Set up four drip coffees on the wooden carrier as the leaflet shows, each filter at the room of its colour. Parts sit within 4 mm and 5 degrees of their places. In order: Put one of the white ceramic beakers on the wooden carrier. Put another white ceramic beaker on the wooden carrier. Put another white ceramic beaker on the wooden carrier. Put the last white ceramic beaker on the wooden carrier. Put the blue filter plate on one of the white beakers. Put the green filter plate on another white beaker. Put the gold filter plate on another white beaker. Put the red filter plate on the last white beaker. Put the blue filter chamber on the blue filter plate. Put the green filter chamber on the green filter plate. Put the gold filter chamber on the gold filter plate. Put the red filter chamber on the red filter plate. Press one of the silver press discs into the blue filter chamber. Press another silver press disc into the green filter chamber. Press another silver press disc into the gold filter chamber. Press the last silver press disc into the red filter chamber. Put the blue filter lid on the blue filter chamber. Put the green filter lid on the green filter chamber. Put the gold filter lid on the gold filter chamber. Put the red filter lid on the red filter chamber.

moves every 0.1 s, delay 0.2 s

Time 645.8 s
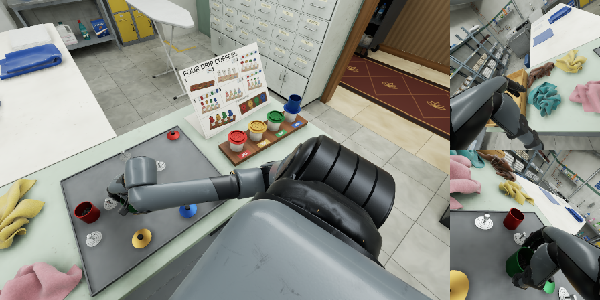C551 R428652320500600500406500534054t517512624i527583625m506582624r487540566e540612316 L359573195500600500589500455096t517513622i529394623m506393625r482393621e430579132 E448550

Rt500504500i500495500m500495500r500500501
Rt500501500i500499500m500499500
Rt500507499i500497499m500497499r500500498
Rt501513498i500495499m500495499r500500497
Rt501514498
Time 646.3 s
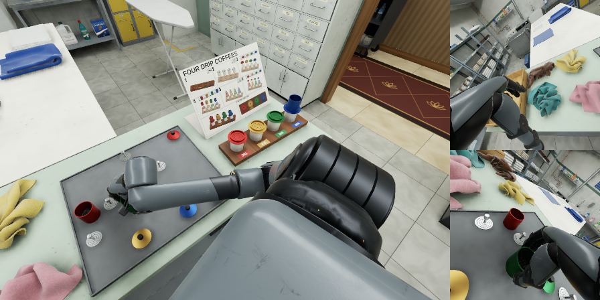C551 R428652320500600500406500534048t517515624i526579625m506579625r487540567e540612316 L359573195500600500589500455096t517513622i529394623m506393625r482393621e430579132 E448550

Ri499493500m500493499r500500497
Rt501513498r500500497
hold
Rr500500497
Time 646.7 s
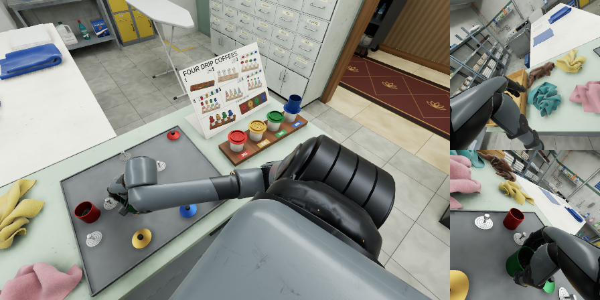C551 R428652320500600500406500534046t517517623i526579625m506579625r487540563e540612316 L359573195500600500589500455096t517513622i529394623m506393625r482393621e430579132 E448550

hold
R500499500
R500496500r500501498
R501491501
R506487505500501500500
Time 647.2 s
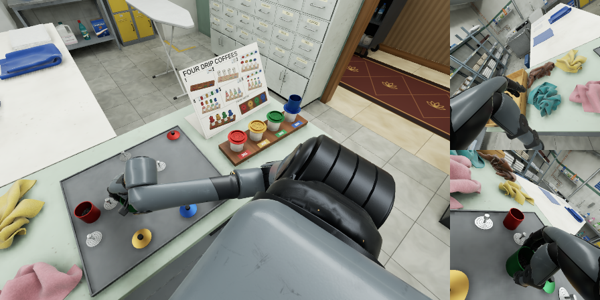C551 R428652320500600500406500534046t517517623i526579625m506579625r487540560e540612316 L359573195500600500589500455096t517513622i529394623m506393625r482393621e430579132 E448550

R513485509500502500500r500501498
R523485515500504500500
R532484522500507499500e528490506
R538483527500509500500e533487505
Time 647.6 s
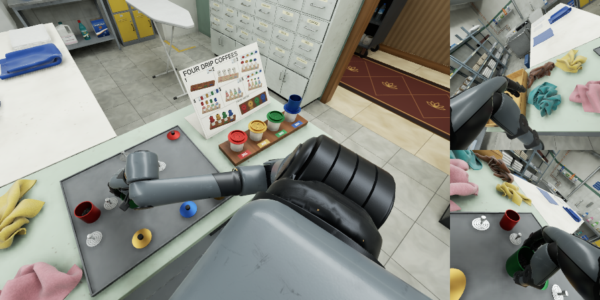C551 R430647322500600500406500535046t517517623i526579625m506579625r487541558e543611318 L359573195500600500589500455096t517513622i529394623m506393625r482393621e430578132 E448550

R541483529500511500500
R543485530500512499500
R544485531500513499500
R543486531500514500500
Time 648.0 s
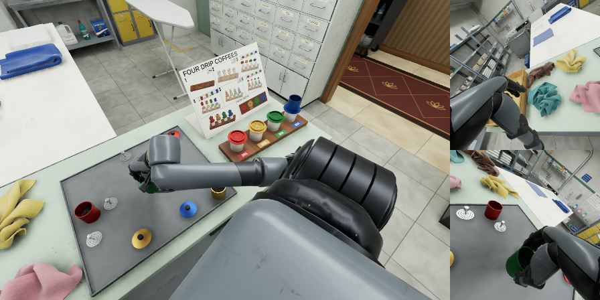C551 R446640333499600500412500547046t517517623i526579625m506579625r487542556e557606319 L359573195500600500589500455096t517513622i529394623m506393625r482393621e430579131 E448550

R543486531500515500500
R544487531500516499500
R545488531500517499500
R545489531500518499500
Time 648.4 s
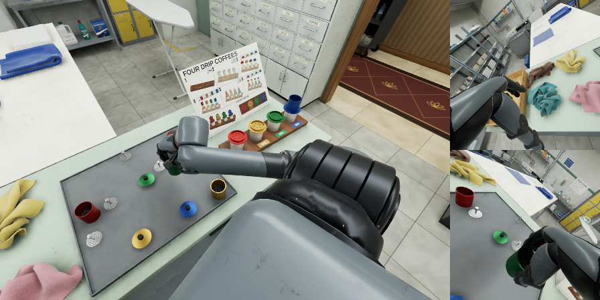C551 R465633347499600500424500564046t517517623i526579625m506579625r487542556e572601315 L359573195500600500589500455096t517513622i529394623m506393625r482393621e430579132 E448550

R544489531500518499500
R544490531500518499500e517492487
R545491532501518499500e515493488
R545491532501518499500
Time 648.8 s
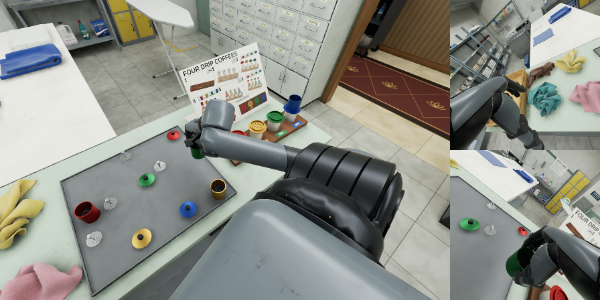C551 R484628360500600499443500582046t517517623i526579625m506579625r487542556e582597309 L359573195500600500589500455096t517513622i529394623m506393625r482393621e430579132 E448550

R545492531500518500500
R545493531500518500500
R545494531500518499500
R544494532500518499500e503497498
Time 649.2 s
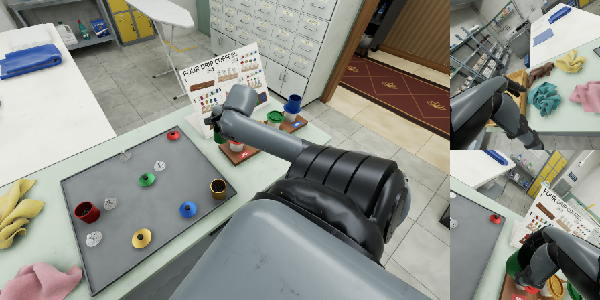C551 R503624374499600500467500594046t517517623i526579625m506579625r487542556e587595303 L359573195500600500589500455096t517513622i529394623m506393625r482393621e430579132 E448550

R545495532500517499500e503497500
R545495531500516500500e502498501
R545496531500515500500e500498503
R545496531500514499500e499497505
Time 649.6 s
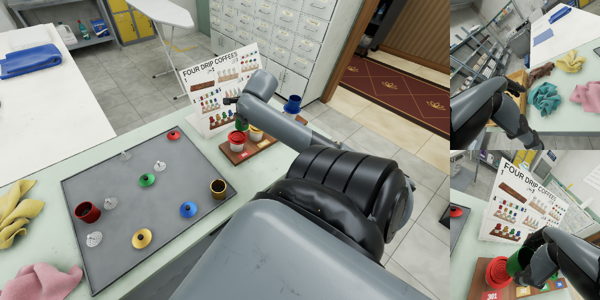C551 R523621388500600500492500600046t517517623i526579625m506579625r487542556e589594302 L359573195500600500589500455096t517513622i529394623m506393625r482393621e430579132 E448550

R544497531500514499500e499496507
R544499531501513500500e499496509
R543500530501510500500e499495509
R536504525500508499500
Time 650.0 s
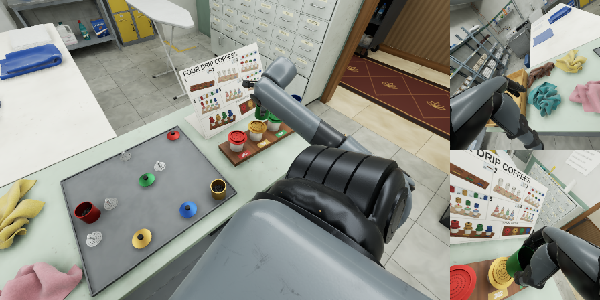C551 R543619402500600499515501599046t517517623i526579625m506579625r487542556e588593304 L359573195500600500589500455096t517513622i529394623m506393625r482393621e430579132 E448550

R527508519500506499500
R514512511
R504514503
R500512499
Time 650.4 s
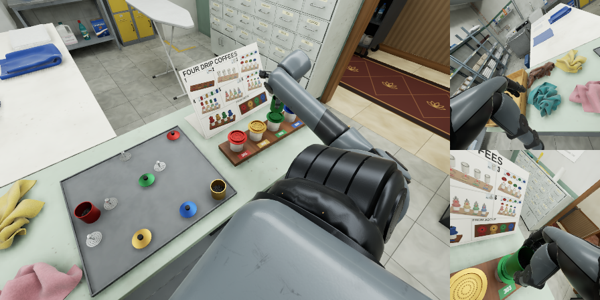C551 R559621413500600499527501596046t517517623i526579625m506579625r487542556e587592307 L359573195500600500589500455096t517513622i529394623m506393625r482393621e430579131 E448550

R499506499501500500500
R499503500
hold
hold
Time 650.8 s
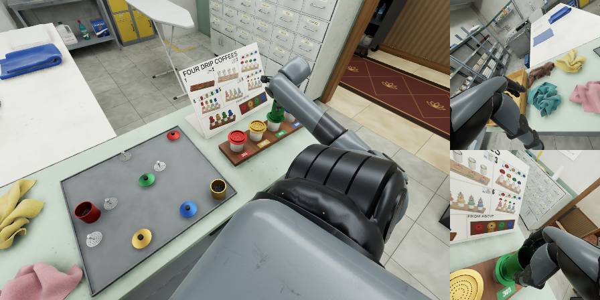C551 R560626414500600500528500596046t517517623i526579625m506579625r487542556e587593307 L359573195500600500589500455096t517513622i529394623m506393625r482393621e430579132 E448550

hold
R499505499
R499510499
R499509500
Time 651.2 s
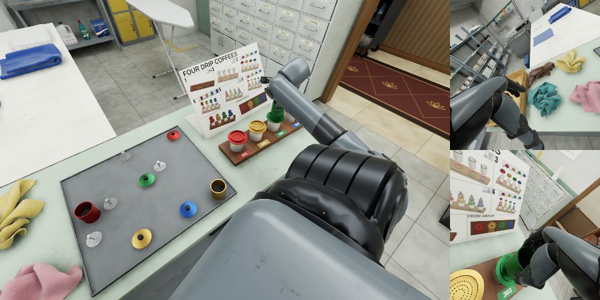C551 R560626414500600500528500596046t517517623i526579625m506579625r487542556e587593307 L359573195500600500589500455096t517513622i529394623m506393625r482393621e430579131 E448550

R500506500
R500506500
R500507500
R500505500
